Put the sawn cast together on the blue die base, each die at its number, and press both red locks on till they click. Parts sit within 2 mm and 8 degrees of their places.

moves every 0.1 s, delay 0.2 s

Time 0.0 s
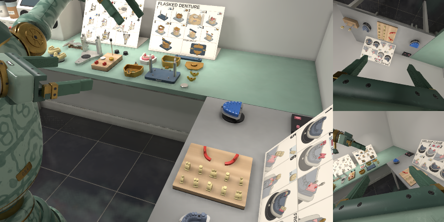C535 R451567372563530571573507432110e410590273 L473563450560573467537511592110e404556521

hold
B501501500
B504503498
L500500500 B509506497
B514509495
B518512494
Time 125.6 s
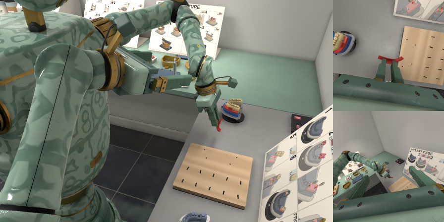C535 R498567377571530564565507425110e447590283 L545648445540591494448517416015e504573511

L526493548520527495500
L523495547520527505500
L521497546518527513500
L520498544514526520500
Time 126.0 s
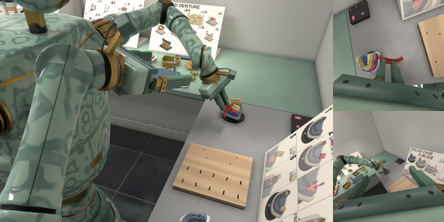C535 R498567377571530564565507425110e447590283 L555646465541591501421536450015e494577521

L518500543509526523500
L517501540505525522500
L517505539502522519500
L515509533500518513500
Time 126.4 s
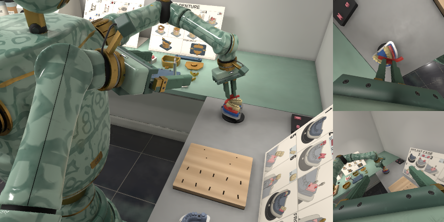C535 R499567377571530564565507425110e447590283 L562646481514599501403514482015e496575519

L512513525499513507500
L507515515500507502500
L503514507501503500500
L501509502
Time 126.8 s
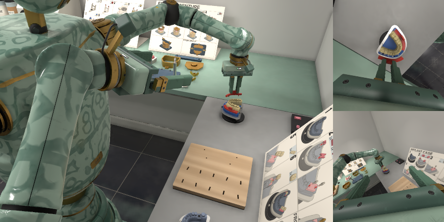C535 R499567377571530564565507425110e447590283 L567652492500600499400500501015e501577515

L500505500
hold
hold
hold
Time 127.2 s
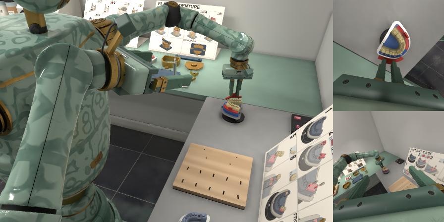C535 R499567377571530564565507425110e447590283 L567654492500600500400500502015e501578515

L499500499
L499502498
L498504497499500501500e503497497
L498505497e503498497
L499504498
L499504500
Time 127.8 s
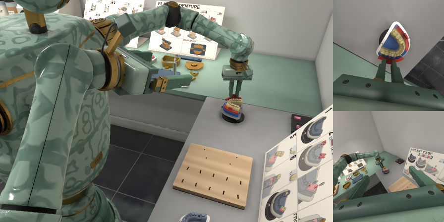C535 R499567377571530564565507425110e447590283 L566655491499600499400499502015e502577514

L500502500
L500502500
L500502500
L499502500
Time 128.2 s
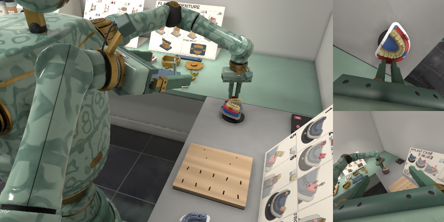C535 R499567377571530564565507425110e447590283 L566657491499600499400500502015e502578514

L499503500
L500504500
L500504500
L500503500
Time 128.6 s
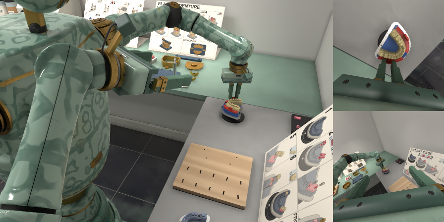C535 R499567377571530564565507425110e447590283 L566658491500600499400500502015e502578513

hold
hold
L500501500
L499499500
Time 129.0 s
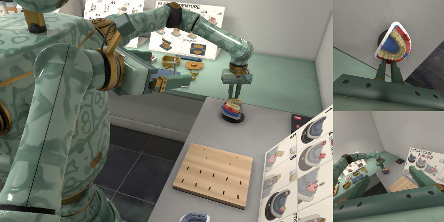C535 R498567377571530564565507425110e447590283 L566659491499600499400499502015e503578513

hold
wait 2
L500499500500501500514
L500499500500501500509
L500499500500500500500
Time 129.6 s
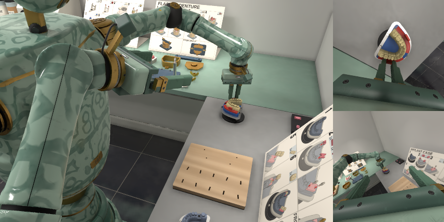C535 R499567377571530564565507425110e447590283 L566659491499600499400499502017e503578513

hold
L499498500
L499491500
L498483500500500499500
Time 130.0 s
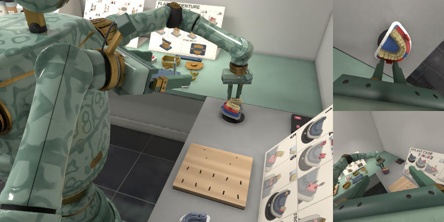C535 R499567377571530564565507425110e447590283 L566659491499600499400499502024e503578513

L497475500501500497500
L494469500502500494527
L491464498503500488500
L488463497504500483540
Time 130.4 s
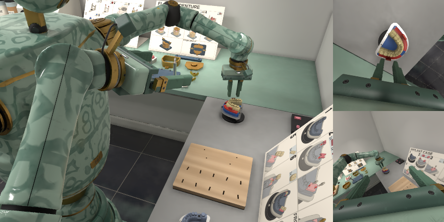C535 R499567377571530564565507425110e447590283 L565649491504600501400504502024e498576517

L485465497505500480534
L482468496505500480540
L481472496504500483525
L482477496504500486500
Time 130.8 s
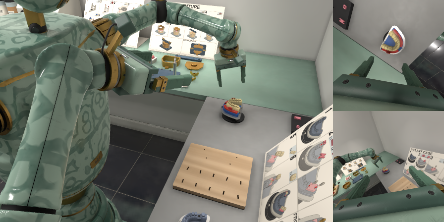C535 R498567377571530564565507425110e447590283 L559634489530595507405530504104e485578527

L485483496503500490500
L488489497502500494500
L494494498
L498498500
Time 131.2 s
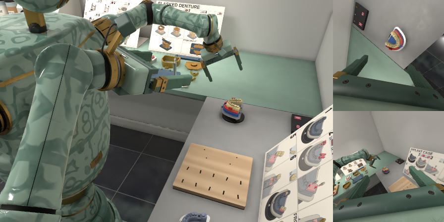C535 R498567377571530564565507425110e447590283 L554627488545589511410544505110e477581531

hold
hold
hold
hold
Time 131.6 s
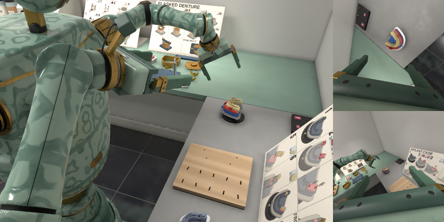C535 R498567377571530564565507425110e447590283 L553626487545588512411545505110e477581531

L499500499
hold
hold
hold
hold
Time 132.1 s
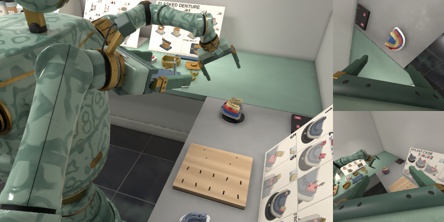C535 R498567377571530564565507425110e447590283 L553626487545588512411545505110e477581531

hold
hold
hold
hold
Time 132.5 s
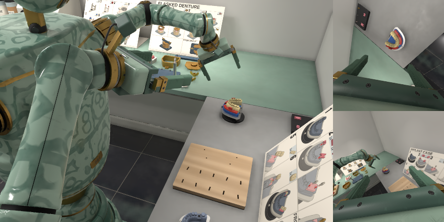C535 R499567377571530564565507425110e447590283 L553626487545588512411545505110e477581531

hold
hold
hold
hold
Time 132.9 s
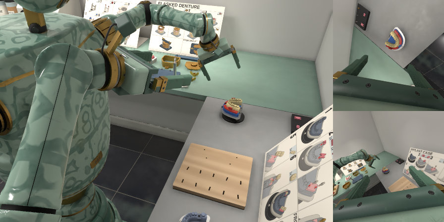C535 R498567377571530564565507425110e447590283 L553626487545588512411545505110e477581531

done
